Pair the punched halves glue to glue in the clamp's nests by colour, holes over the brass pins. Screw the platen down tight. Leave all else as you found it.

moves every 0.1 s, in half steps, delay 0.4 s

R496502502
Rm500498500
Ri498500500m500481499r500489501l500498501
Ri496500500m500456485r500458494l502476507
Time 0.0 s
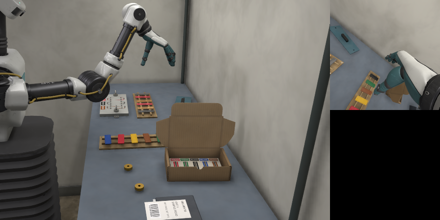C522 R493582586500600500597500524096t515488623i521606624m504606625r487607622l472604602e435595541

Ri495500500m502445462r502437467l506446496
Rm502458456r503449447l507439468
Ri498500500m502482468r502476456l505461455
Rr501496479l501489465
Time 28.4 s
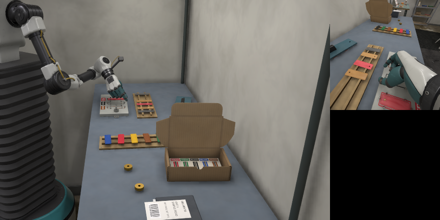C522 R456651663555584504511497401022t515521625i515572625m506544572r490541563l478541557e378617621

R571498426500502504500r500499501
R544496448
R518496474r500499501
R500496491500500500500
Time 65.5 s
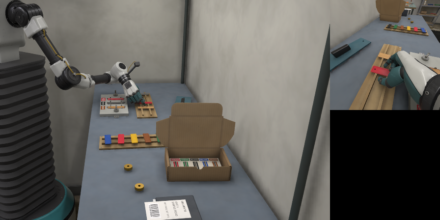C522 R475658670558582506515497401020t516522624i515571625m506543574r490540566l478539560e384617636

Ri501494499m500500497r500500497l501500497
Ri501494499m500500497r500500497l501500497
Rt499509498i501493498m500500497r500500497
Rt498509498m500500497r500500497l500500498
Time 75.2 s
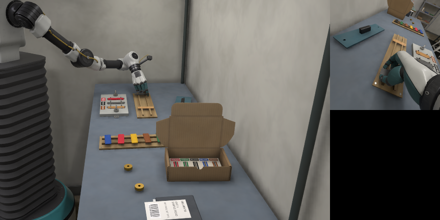C522 R478657707534594503517497401011t515529624i515566625m506543570r490540562l479539556e390603682

R494470489504500477500
R501458472506500465500
R511456450506502460500
R523468437507504459500
R523486437507504459500
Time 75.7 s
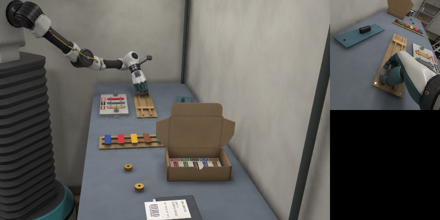C522 R478657707536593503517497401011t515528624i515566625m506543568r490541561l479540555e390604681

R515504453506502460500
R500514475506502460500
R491512491505500468500
R485504497
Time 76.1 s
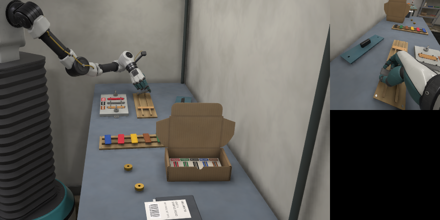C522 R482649699558581507515497401011t515528624i515566625m506543568r490541561l479540555e387613668

R486496496
R487490498
R486484496
R481476494
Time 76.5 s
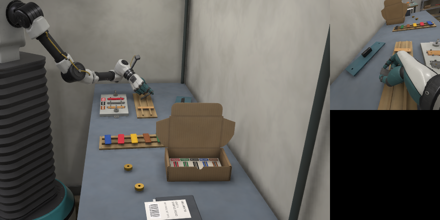C522 R484650693577563509513498401011t515528624i515566625m506543568r490541561l479540555e383617660

R474470494
R468468495
R464470492
R459474493
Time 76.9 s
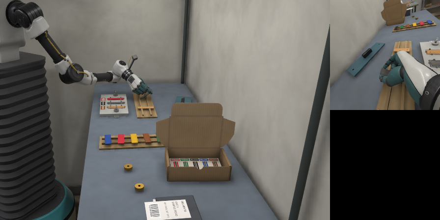C522 R482649693578562509513498401011t515528624i515566625m506543568r490541561l479540555e382618658

R457480492
R457484492
R457490492
R457496492
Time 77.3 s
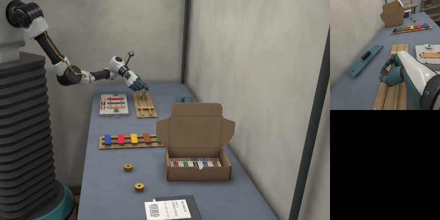C522 R476643692578562509513498401011t515528624i515566625m506543568r490541561l479540555e379621653

R458502494
R458506494
R459510493
R462516493
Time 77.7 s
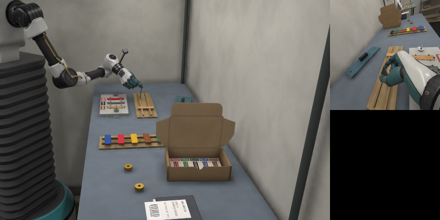C522 R468641691578562509513498401011t515528624i515566625m506543568r490541561l479540555e374623650

R467520493
R468524495
R470526496
R475530496
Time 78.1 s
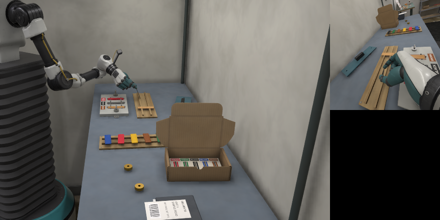C522 R460642690578562509513498401011t515528624i515566625m506543568r490541561l479540555e370625648

R479532495
R484534495
R486512496
R486472496
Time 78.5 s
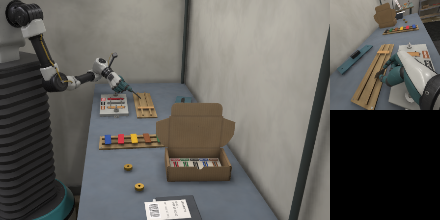C522 R454648689578562509513498401011t515528624i515566625m506543568r490541561l479540555e363627646

R485436494
R484424491
R472440470498500505500
R456466437499500510500
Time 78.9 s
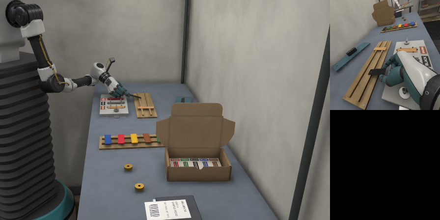C522 R451652688578562509513498401011t515528624i515566625m506543568r490541561l479540555e360628645

R445488412498502513500
R441500405497502515500
R451502424498500513500
R472500458
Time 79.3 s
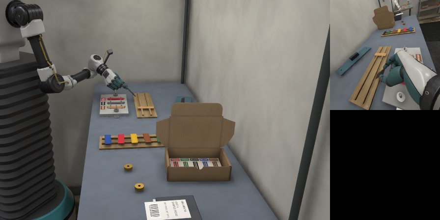C522 R448641686577563509513498401011t515528624i515566625m506543568r490541561l479540555e361628642

R490500485
R496498497498502501500
hold
hold
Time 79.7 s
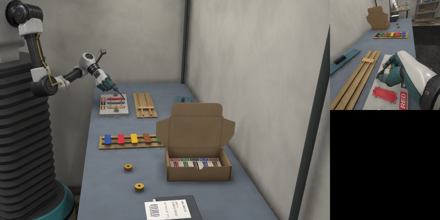C522 R437640668571570508514498401011t515528624i515566625m506543568r490541561l479540555e358625623

hold
hold
hold
hold
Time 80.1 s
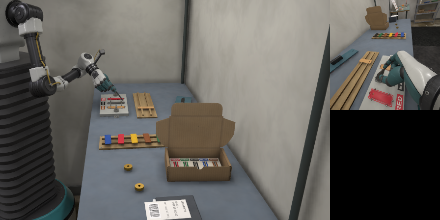C522 R436640667570571508513498401011t515528624i515566625m506543568r490541561l479540555e358625621

R497500499
hold
R499500498
hold
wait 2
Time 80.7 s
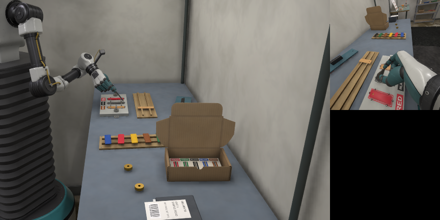C522 R436640667570571507513497401011t515528624i515566625m506543568r490541561l479540555e358625621

R497500499502498499500
R497504499500494500500
R498508496
R495512496
R489514497
R482516496
